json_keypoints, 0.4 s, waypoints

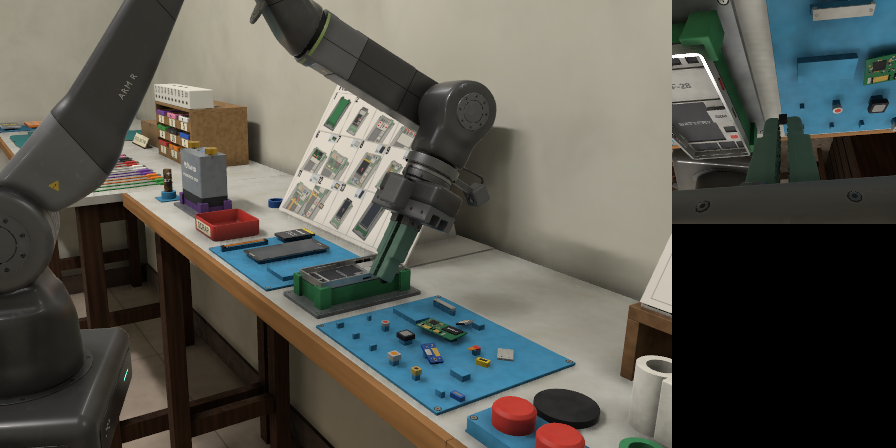R 514 -10 55, -46 -20 -87, 39 -92 0, 6. Camera 340 -779 333, 14 95 -27, 99 -14 0
{"arm": {"points": [568.6, 13.7, 159.2, 508.5, 1.9, 55.2, 518.6, -21.7, 55.2]}}

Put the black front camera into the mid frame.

{"arm": {"points": [593.8, 83.0, 164.7, 533.5, 71.5, 60.8, 543.7, 47.6, 60.7]}}
